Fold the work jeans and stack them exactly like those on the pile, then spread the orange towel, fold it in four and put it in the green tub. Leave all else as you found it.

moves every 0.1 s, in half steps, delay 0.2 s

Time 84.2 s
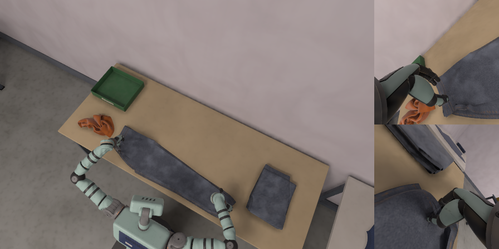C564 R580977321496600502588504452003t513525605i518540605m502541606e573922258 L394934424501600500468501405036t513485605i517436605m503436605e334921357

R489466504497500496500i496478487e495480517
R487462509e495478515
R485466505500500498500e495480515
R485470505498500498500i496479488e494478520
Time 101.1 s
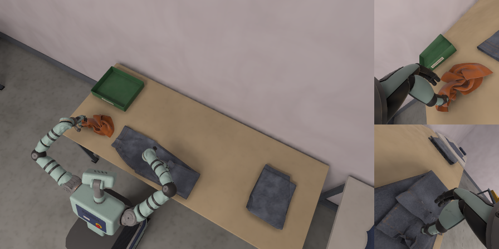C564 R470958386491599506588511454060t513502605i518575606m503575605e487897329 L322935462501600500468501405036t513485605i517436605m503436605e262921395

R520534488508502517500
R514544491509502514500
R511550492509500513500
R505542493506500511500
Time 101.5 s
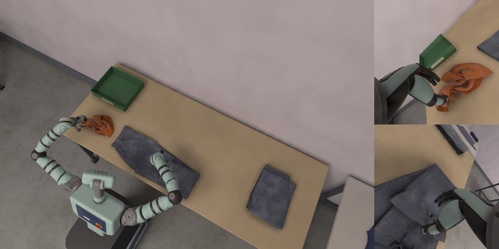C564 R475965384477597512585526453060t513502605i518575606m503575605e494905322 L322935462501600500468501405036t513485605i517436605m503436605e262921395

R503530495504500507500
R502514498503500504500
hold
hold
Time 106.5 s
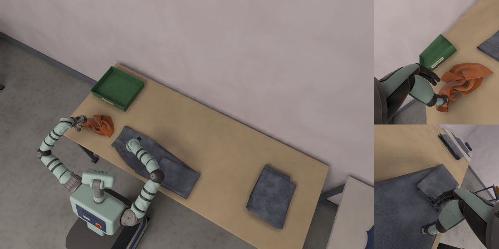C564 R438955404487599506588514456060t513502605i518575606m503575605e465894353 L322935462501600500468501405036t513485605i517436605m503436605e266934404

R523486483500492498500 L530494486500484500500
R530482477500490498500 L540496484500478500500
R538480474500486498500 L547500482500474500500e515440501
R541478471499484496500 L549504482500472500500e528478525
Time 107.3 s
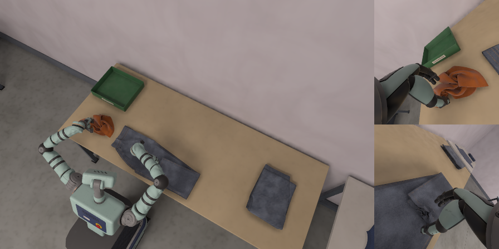C564 R451949396490599504595511470060t513502605i518575606m503575605e473888339 L338936457500600500500500400043t513488605i518433605m503432605e275923411

R544476458499486496500 L550506486500472500500
R546478458499486496500 L547508488502472500500e551478530
R546478458499484496500e528500445 L545510491500470500500e552470522
R546476456497484496500 L543510491500470500500
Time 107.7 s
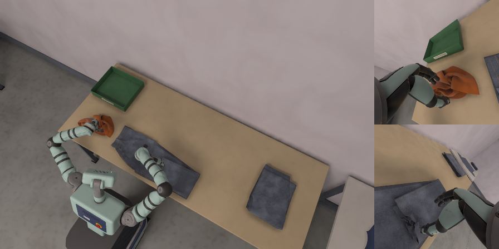C564 R461944388492600502598508482060t513502605i518575606m503575605e479885326 L349939455500600500522500402043t513488605i518433605m503432605e287919418

R548480455497484496500 L544514495500470500500
R546476454499484496500e528512437 L542512497500470500500e556462513
R546476448499482496500e533528434 L542516495500470500500e557458509
R548476445499478496500e534538428 L544520495502470500500e562458506
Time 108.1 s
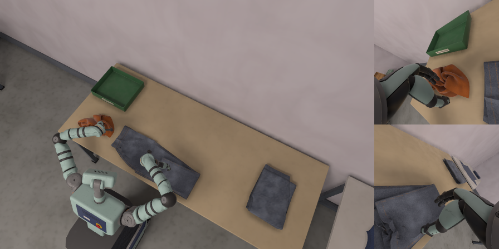C564 R472940379495600501600505495060t513502605i518575606m503575605e486887311 L359942455500600500544500410043t513488605i518433605m503432605e298911422

R549478443499478496500e532544426 L544526497502470500500e567448496
R551476440499478496500e527550423 L543528499500470500500e571436489
R553476438499478496500e521552422 L537530501500472500500e576442482
R553478438499478496500e515558423 L531534502502472500500e578452482
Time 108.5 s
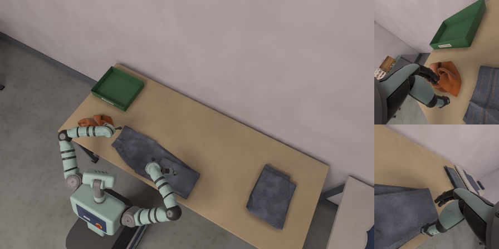C564 R483935367497600500599503511060t513502605i518575606m503575605e493896293 L369948454500600500564500423043t513488605i518433605m503432605e313899421

R553478438499478496500e509560427 L525538503502470498500e578462480
R553480438499478496500 L517542503502472498500e574472481
R555482438500480498500 L509548502502478500500e561490489
R553482440500482498500 L502552502500484500500e549506498
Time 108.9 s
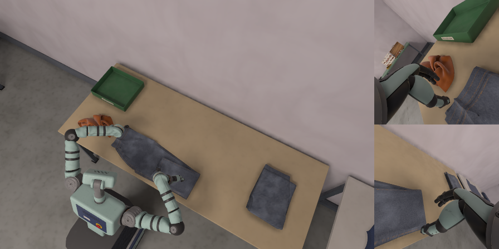C564 R495931353499600500596501528060t513502605i518575606m503575605e495910276 L376957455500600500579500439043t513488605i518433605m503432605e329889416

R548484447500484498500e484528450 L500556500500488498500e543512501
R542488455498488498500e481514457 L500554500500490500500e537514503
R532490465500492498500 L498540498500494500500e527516505
R520492478500494500500 L498528498500496500500e519512502
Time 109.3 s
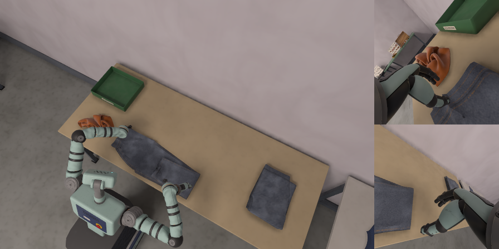C564 R507928341500600500591500541060t513502605i518575606m503575605e491917263 L378969456500600500586500449043t513488605i518433605m503432605e339891416

R508494488 L498512498e513508501
L498502498e504504501
hold
hold
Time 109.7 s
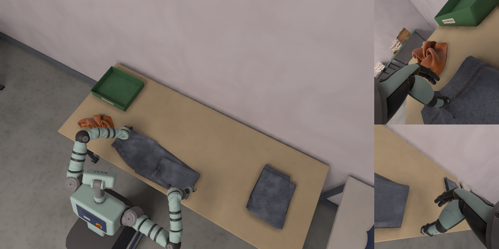C564 R512927337500600500590500545060t513502605i518575606m503575605e490919260 L378975455499600500588501452043t513488605i518433605m503432605e341892416

hold
hold
R496496501 L498496502
R494494501
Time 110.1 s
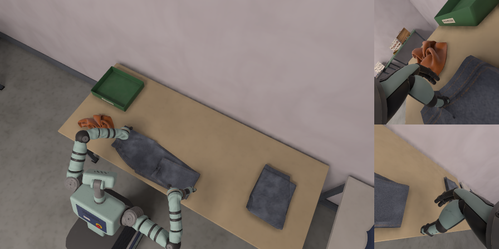C564 R512927337500600500590500544060t513502605i518575606m503575605e490919260 L378975455499600500588500452043t513488605i518433605m503432605e341892416

L496498501
hold
hold
L498494498
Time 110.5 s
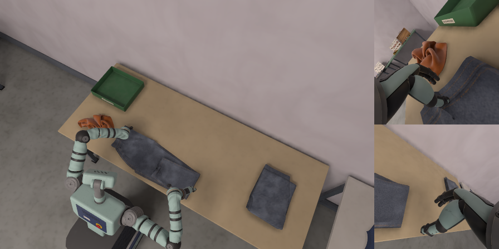C564 R511927337500600500590500544060t513502605i518575606m503575605e490919261 L378975456499600500588500452043t513488605i518433605m503432605e341892416

L496482499502502498500
L492466500502504498500
L486446501500508500500
L482434500500512500500
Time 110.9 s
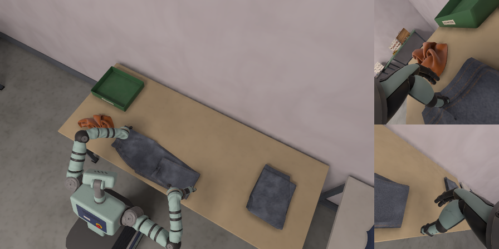C564 R511927337500600500590500544060t513502605i518575606m503575605e490919261 L377971456500600501587500450043t513488605i518433605m503432605e339890415

L479432496500516500500e455478491
L476436495500522500500e442490498
Re498494502 L474444493500526500500e439496500
L471450490498530500500e434500499
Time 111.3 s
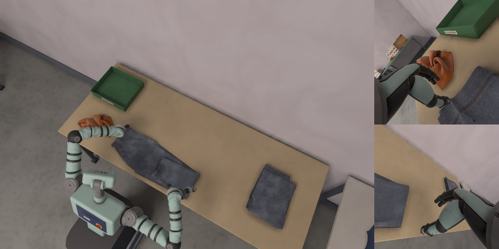C564 R511927337500600500590500544060t513502605i518575606m503575605e490919261 L373957456501600501580500440043t513488605i518433605m503432605e328885412

L469452488498532500500e431506500
L469456486500530500500e429518502
L468460484500530500500e431522502
L466462485500532500500e434522497
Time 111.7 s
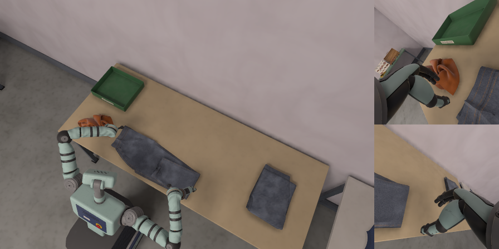C564 R511927337500600500590500544060t513502605i518575606m503575605e490918260 L367947453501600500563500423043t513488605i518433605m503432605e312886412

L466464483500532500500
L467470480500530500500
L470472482500530500500e444532495
L470474482498532502500e446536495
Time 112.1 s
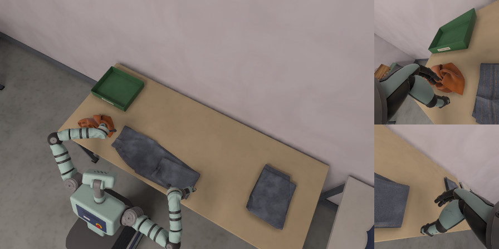C564 R511927337500600500590500544060t513502605i518575606m503575605e490918260 L360939449501600501543500410043t513488605i518433605m503432605e296890409

L470478482498532502500e451532492
L474480481500530500500e455532491
L476480481500530500500
L478482480498532500500
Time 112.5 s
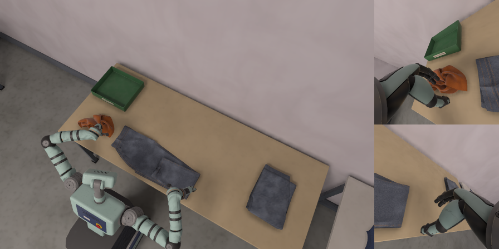C564 R511927337500600500590500544060t513502605i518575606m503575605e490918260 L354935446501600501519501402043t513488605i518433605m503432605e284898407

L478484480498532500500
L479486480500530500500
L481486479500530500500
L483486479500530500500
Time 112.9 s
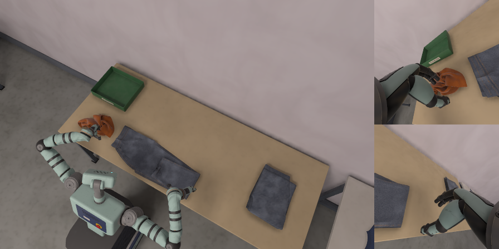C564 R511927337500600500590500544060t513502605i518575606m503575605e490918260 L349932441500600501495501400043t513488605i518433605m503432605e276903403

L485490479500528498500
L488494480498524498500
L491496486498518500500
L494496491500514500500
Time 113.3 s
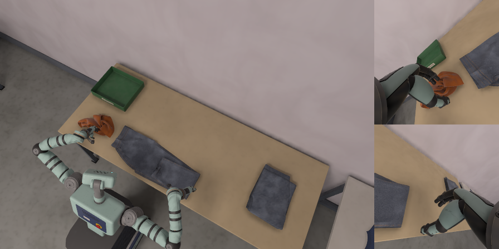C564 R511927337500600500590500544060t513502605i518575606m503575605e490918261 L346930437501600501474501403043t513488605i518433605m503432605e269908398

L497496495
L497496496
hold
hold
